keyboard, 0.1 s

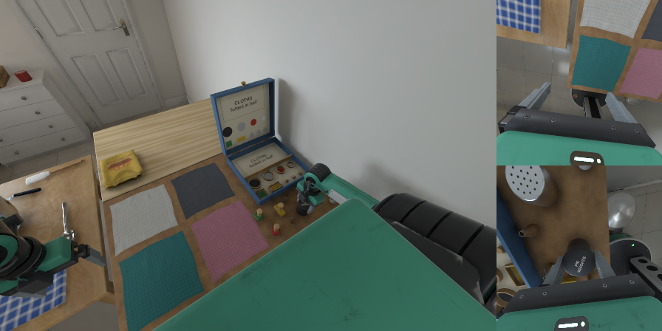R 248 747 425, 0 100 0, 52 0 -85, 56. L -407 501 101, 0 100 1, 85 0 53, 110. Base. Head -31 49. Camera 1576, 0 75 66, 100 0 0

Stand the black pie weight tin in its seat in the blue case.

R> r9 x8
